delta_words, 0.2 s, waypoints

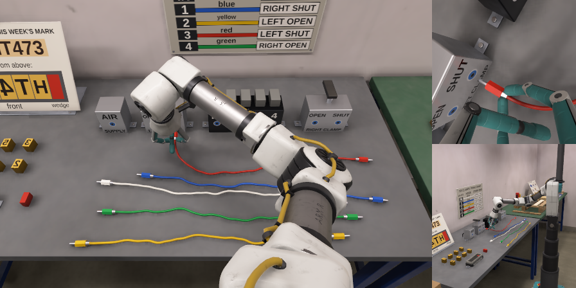R -138 699 588, 0 92 39, -1 39 -92, 35, tips 0 53 154, 9 2 200, -8 3 200. Base. Camera 1594, -1 78 63, 100 2 0

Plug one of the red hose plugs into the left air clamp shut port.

R right 1 up 3 away 8 close 15t500500500i488499496m512499496 B500500500
